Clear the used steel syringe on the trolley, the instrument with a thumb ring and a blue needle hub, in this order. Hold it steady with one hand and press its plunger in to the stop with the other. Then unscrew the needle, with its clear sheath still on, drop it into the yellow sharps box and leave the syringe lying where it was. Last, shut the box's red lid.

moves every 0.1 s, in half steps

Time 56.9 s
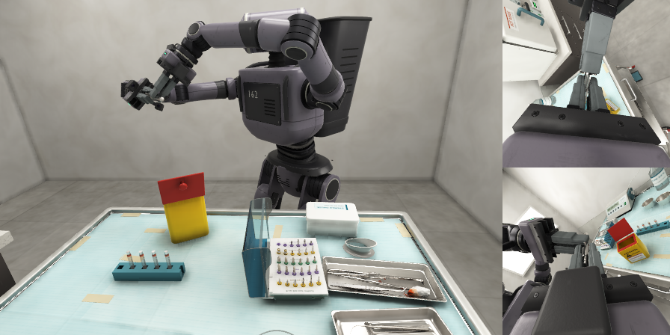C522 R426525456561502421437562453014e416537567 L429526450432571479556568547011e530495432

hold
hold
hold
R495500506 L504500495
R485500520 L513502483501498502500
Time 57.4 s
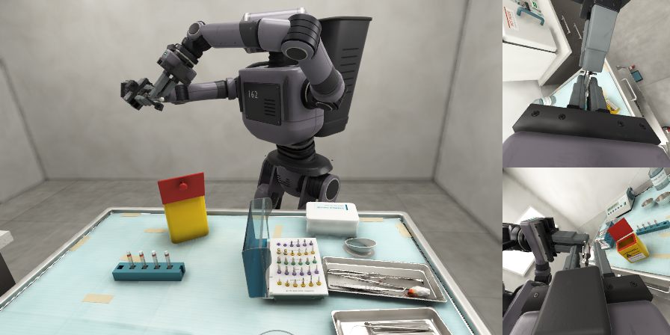C522 R425525457561502421437562453030e416537567 L429526449432571479556568547011e530495431

R472498537 L527506469507490503500
R462498550 L543514454515478504500e545502473
R456498559 L558522441523464505500
R452498564 L573530430530450508500
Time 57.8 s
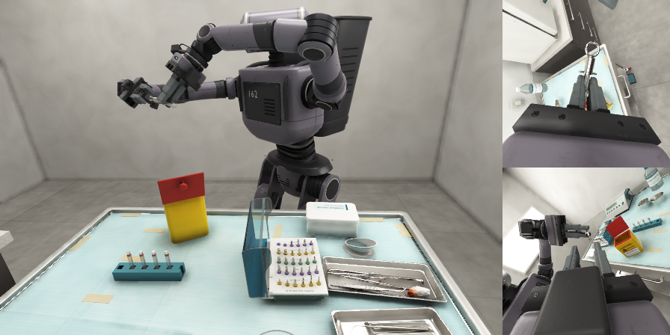C522 R417525468561502421437562453030e414537574 L439530439434571475543563565011e539496426

R460498558 L582538426538438512500
R471498543 L586542424542430514500
R485500523 L587544423543426519500e575526474
R494500509 L587546423541424520500e576530475
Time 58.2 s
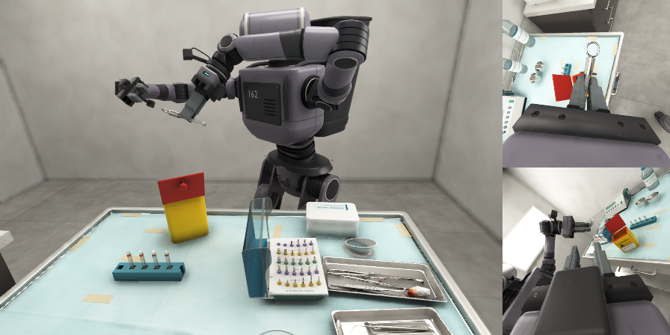C522 R411525475561502421437562453030e414537580 L458539423441572465496541591011e555501418

L590544423539422524500e577536477
L593544421539420526500e578542481
L594542422537420528500e578548486
L596542424535422529500e577550491
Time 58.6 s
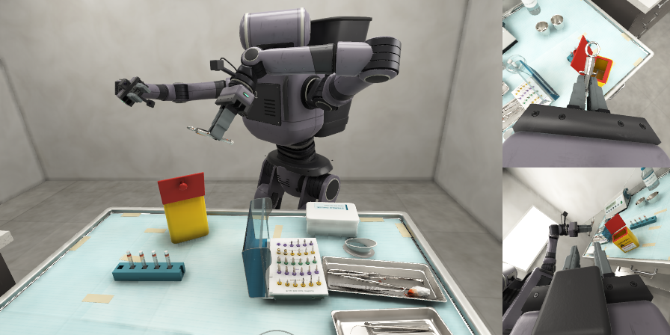C522 R411524475561502421437562453030e414538580 L477548407450573453440510580011e571510414

L595540427534422527500
L596536428530424525500
L597534433529426523500
L597530436528426522500
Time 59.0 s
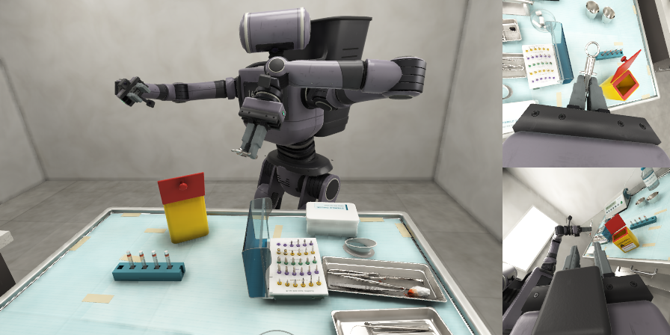C522 R411524475561502421437562453030e414537580 L497556393464576446409482536011e586521414

L599528439527428520500
L598526442523430518500
L602526444520428518500
L611526442519422516500
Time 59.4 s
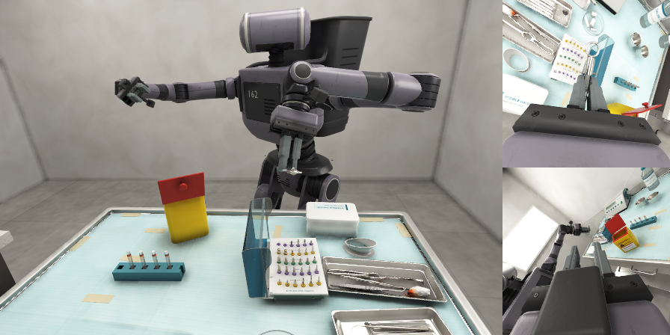C522 R411524475561502421437562453030e414537580 L519562381481582445407467482011e597530418

L617530440517418517500
L616536442513418515500
L611542445511422512500
L595546451511430509500
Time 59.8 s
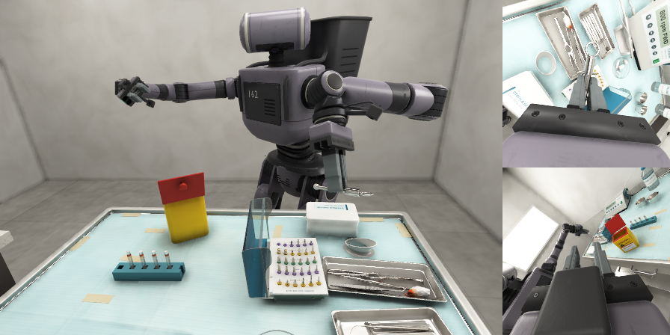C522 R411524475561502421437562453030e414537580 L543570370504586450437463432011e605537422

L581552459510440507500
L567560467509450506500
L556572472509456506500
L549586472512460503500
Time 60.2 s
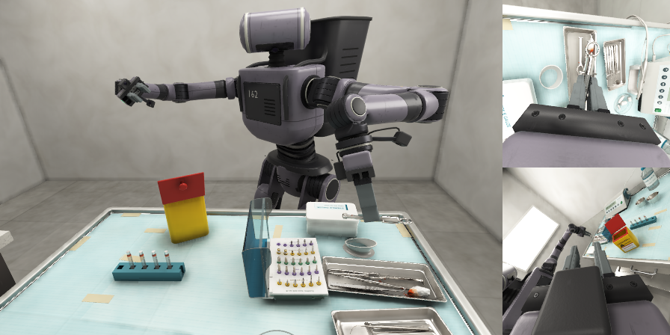C522 R411524475561502421437562453030e414537580 L556584363516590460467467411011e607538423

L540590476514466502500
L532586482511474502500
L522570489507482503500
L511550495503490500500
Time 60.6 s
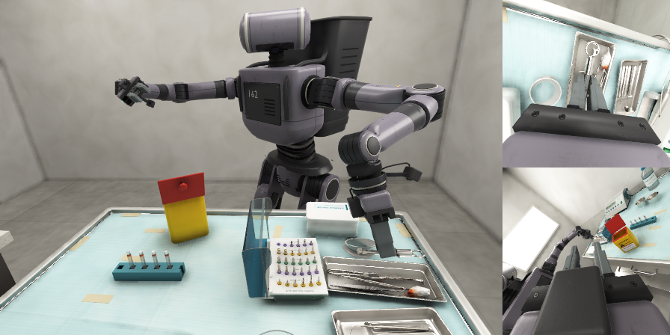C522 R411524475561502421437562453030e414537580 L563601359521593470484473405011e604538421

L503528498
hold
hold
hold
hold
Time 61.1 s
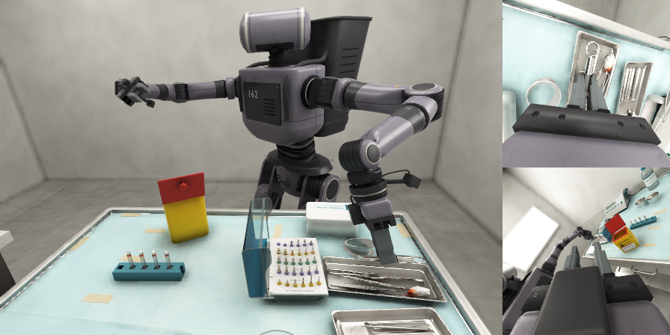C522 R411524475561502421437562453030e414537580 L563603359522593471485473405011e604538421

L498510501
L498520501501500502500
L498524501
L498522501
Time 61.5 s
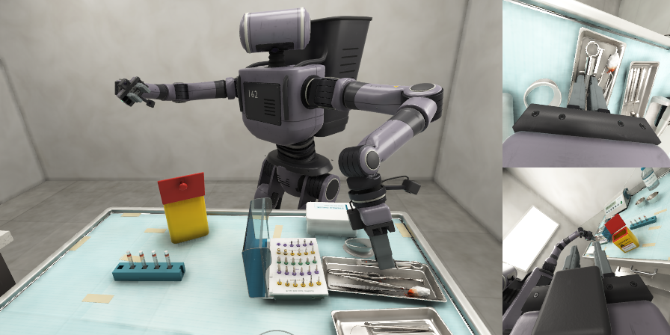C522 R411524475561502421437562453030e414537580 L562607359521593471485474405011e603538421

L498518501
L500512500
hold
L500502500
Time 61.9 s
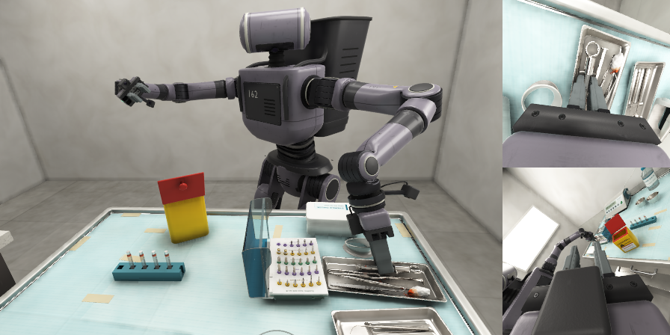C522 R411524475561502421437562453030e414537580 L562609359521593471485474405011e602538420

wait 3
L500502500
L500504500497500500510
L500502500497500500504
L500502500500500500500
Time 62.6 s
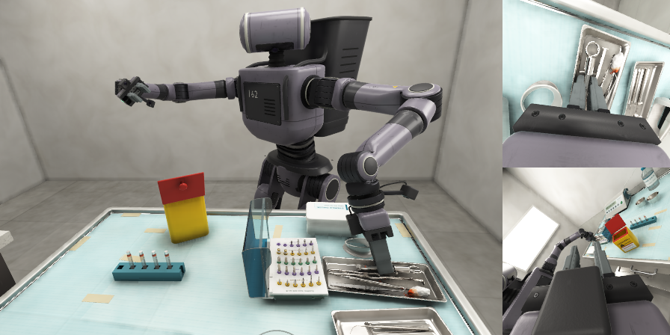C522 R411524475561502421437562453030e414537580 L562609359521593470485473405011e603538420

hold
L501502502
L501490502
L500470503
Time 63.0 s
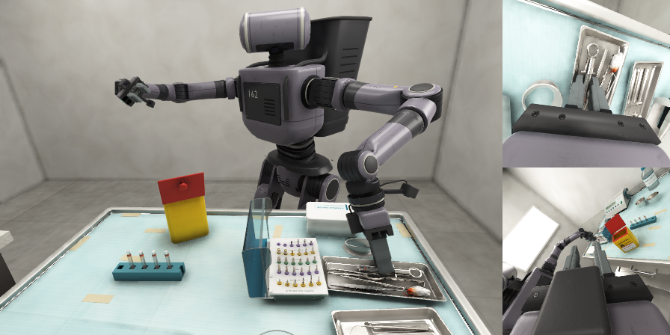C522 R411524475561502421437562453030e414537580 L562608359521593470485473405015e603538420

L494440509500504500500
L486414518502508499500
L477404524502510496500
L473406527502512496503
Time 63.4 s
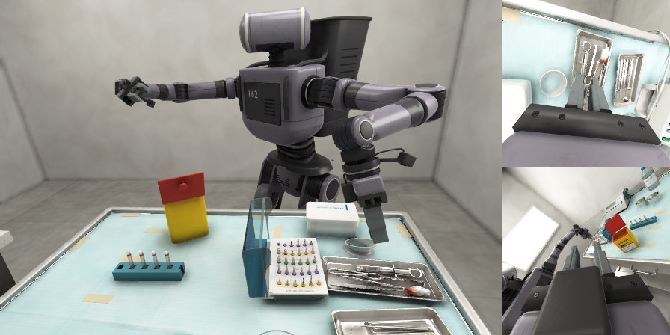C522 R411524475561502421437562453030e414537580 L559590363521593470479474406015e605537422

L460414526502514496500
L443420524505518497510
L420428523507524495500
L405434522505528494506
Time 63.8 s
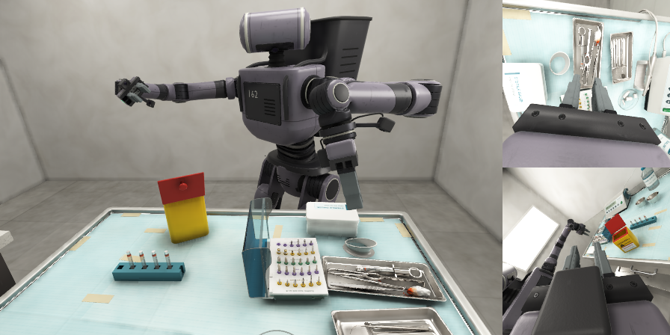C522 R411524475561502421437562453030e414537580 L546574368519593470464478409032e600534418

L392438521506532491500e423450469
L389446520507532493507e413450471
L393456515505530494500e416456479
L402470514505528494504
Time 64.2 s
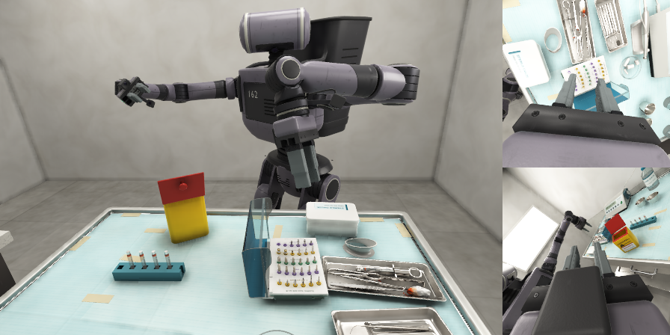C522 R411524475561502421437562453030e414537580 L523563372517594469444484419043e582524413

R500500500 L399474513505530494500
L393478515505532494500
L387480517504534495500
L381484516504534495500
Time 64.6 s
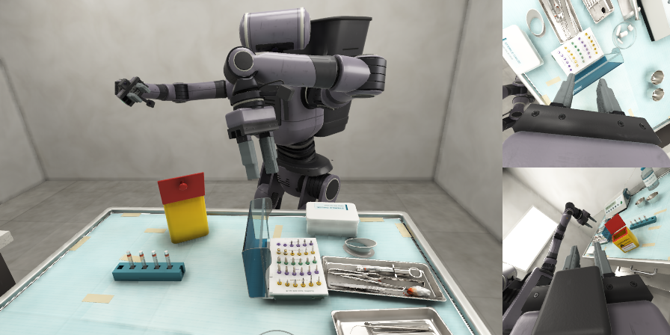C522 R411524475561502421437562453030e414537580 L501558375514594469426490434042e563518411

L374486517504536492500
L370490517504538492500
L370492517504538492500
L378496516504536492500
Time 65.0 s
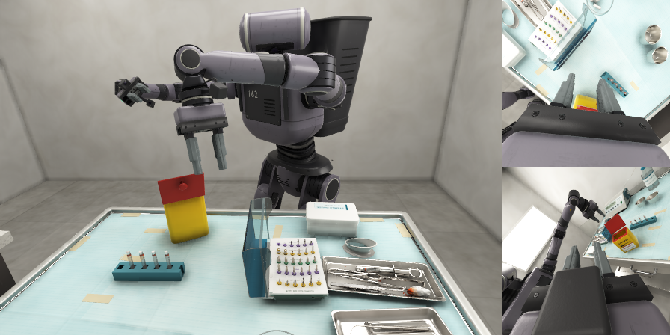C522 R411524475561502421437562453030e414537580 L474556378512594469411497455042e537516417

L399498513504530495500
L427500508500522497500
L462500502499512498500
hold
